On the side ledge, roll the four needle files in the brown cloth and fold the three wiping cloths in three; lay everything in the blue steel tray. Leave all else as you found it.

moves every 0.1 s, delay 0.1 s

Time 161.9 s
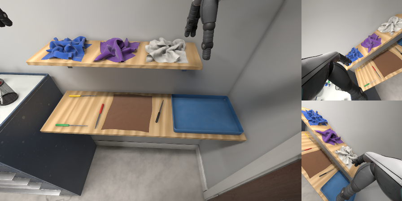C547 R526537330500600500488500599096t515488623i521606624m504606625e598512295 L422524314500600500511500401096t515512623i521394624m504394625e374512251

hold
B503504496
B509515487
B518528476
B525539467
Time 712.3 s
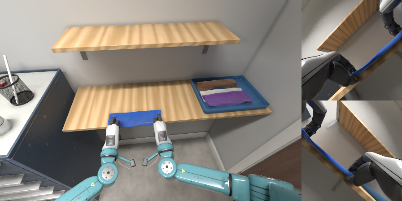C547 R505638341492558581494418557008t516535625i521556626m504559626e576607263 L459637336491558581506582443010t516467625i521444626m504441625e414609234

R500498499i500493499m500494500 L500499499i500508499m500505500
R500498499i500493498m500494499 L500499499m500505500
Rm500494500 L500499499m500505500
Rm500495500 Lm500506500
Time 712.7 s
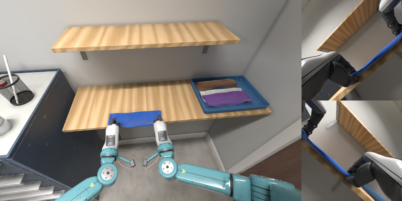C547 R505637340492558581494418557002t515533624i522549625m504552625e577607263 L459637336491558581506582443003t515468625i521453625m504448626e414609234

Rt500502500i499499500m500500499 Lt500497500m500503500
Rt500511497i499494498m500498498 Lt500489497i499505498m500502498
Rt501518495i498489496m500496497 Lt501481494i499509496m500503497
Rt502522492i498486494m500494497 Lt502476491i498513494m500505496
Lt502477492
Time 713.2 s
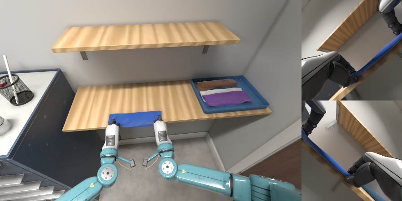C547 R505637340492558581494418557001t515534625i521549625m504550625e577607263 L459637335491558581506582443000t515466625i521453624m504451625e414609234

hold
Rt502522492m501493497 Li497512494
hold
R500500500 L500499500
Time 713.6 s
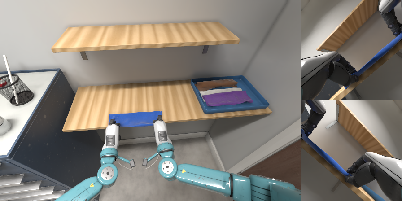C547 R505637340492558581494418557000t516534624i524548625m504550625e577607263 L459637335491558581506582443000t516465625i522454624m504452624e414609234

R500498500 L500497500
R500495501e503497504 L499495500
R500492501499500500500 L499492501499500500500
R500489501 L500490501
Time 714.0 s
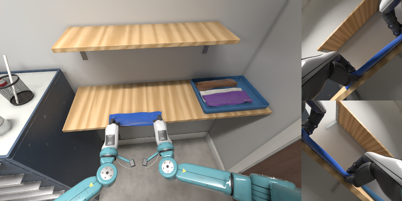C547 R505636340492558581494418557000t516534624i524548625m504550625e577607264 L459636335491558581506582443000t516464624i522452625m504452624e413609234

R500488501499500500500 L500488501499500500500
R500487502 L500487502
R500486503499500500500 L500486503499500499500
R500485505499500500500 L499485504499500499500
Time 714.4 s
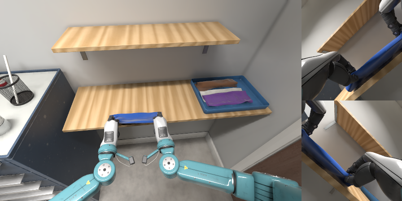C547 R505631341492559580494419559000t516534624i524548625m504550625e578606264 L459630336492559580506581441000t516464624i522452625m504452624e412609233

R499483506499500500500 L499484506499500500500e495497506
R499482507499500500500 L499483507499500500500
R500482507498500500500 L499482506498500500500
R500482506 L499482505
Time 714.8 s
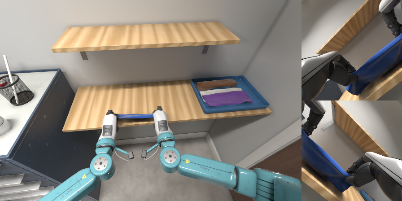C547 R505623343492561579494420560000t516534624i524548625m504549625e579605266 L459623338492561579507580440000t516464624i522452625m504452624e411608235

R500482504499500499500 L500482504499500500500
R500482503499500499500e503495508 L500482504499500500500
R500482503499500500500 L499482503498500500500
R499483503498500500500 L499482502
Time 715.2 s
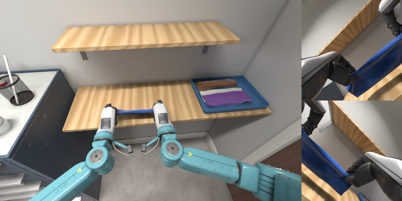C547 R505616345492562578493422562000t516534624i524548625m504549625e580604269 L459616340492562578507578438000t516464624i522452625m504452624e410607237

R499483502 L500482502499500500500
R500484501499500500500 L500484502499500500500
R500487501499500500500 L500488501e497497507
R500492501 L500492500499500500500
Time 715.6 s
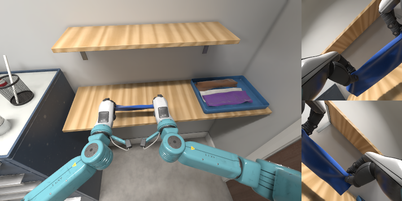C547 R504610346492564577493423563000t516534624i524548625m504549625e581602271 L459610341492564577507577437000t516464624i522452625m504452624e409606240

L499497500
R500499500
hold
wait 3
Re497505492
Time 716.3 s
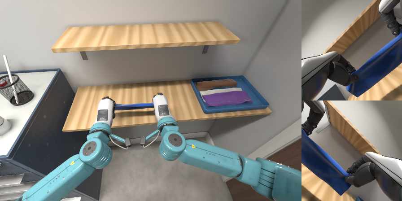C547 R504608346492564576493423564000t516534624i524548625m504549625e580602272 L458608341492564576507576436000t516464624i522452625m504452624e408606241

Re491513479
Re486518470
R500500500500500500500e482519467
Re479517466
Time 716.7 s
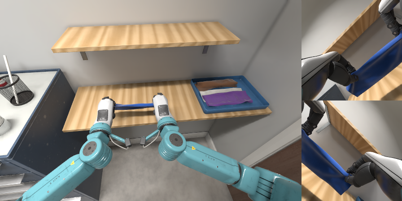C547 R504608346492564576493424564000t516534624i524548625m504549625e577607265 L458608341492564576507576436000t516464624i522452625m504452624e408606241

Re476515466
Re475511468
Re483507479
hold
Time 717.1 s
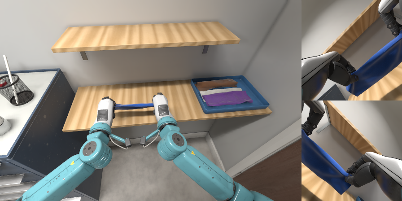C547 R504608346492565576493424564000t516534624i524548625m504549625e567613251 L458608341492565576507576436000t516464624i522452625m504452624e408606241

hold
hold
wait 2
B500499498
B502497490
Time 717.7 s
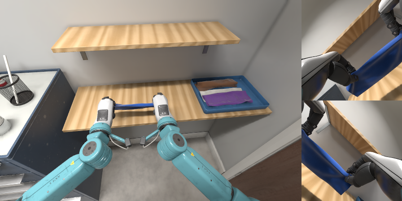C547 R504608346492564576493423564000t516534624i524548625m504549625e566613249 L458608341492564576507576436000t516464624i522452625m504452624e408606241

R501500500 B505493477
B508488462
B510483449
B511479440
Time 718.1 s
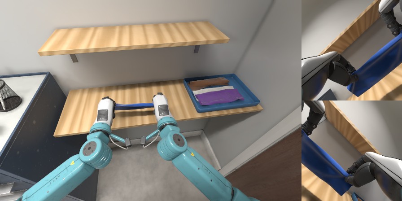C547 R505607346492564576493423564000t516534624i524548625m504549625e566613249 L459608341492564576507576436000t516464624i522452625m504452624e409606241

B512477433
B513476428
B514476426
B513477429
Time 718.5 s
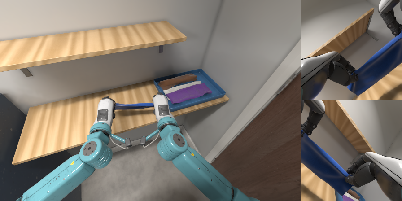C547 R504608346492564576493423564000t515534624i524548625m504549625e566613249 L458608341492564576507576436000t516464624i522452625m504452624e408606241

B512479435
B511482443
B509485453
B506489466
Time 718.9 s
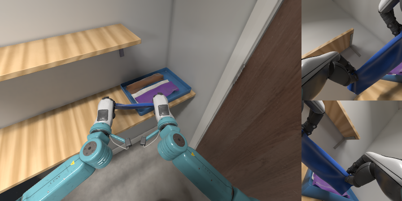C547 R504608346492564576493423564000t515534624i524548625m504549625e566613249 L458608341492564576507576436000t516464624i522452625m504452624e408606241

B503493480
hold
hold
hold
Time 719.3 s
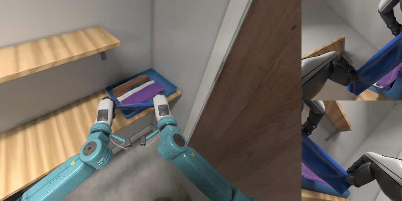C547 R504608346492564576493423564000t515534624i524547625m504549625e566613249 L458608341492565576507576436000t516464624i522452625m504452624e408606241

hold
hold
R503500510499499500500e507497512 L505500505499499500500
R506500521499498500500e512494522 L510500511499497500500
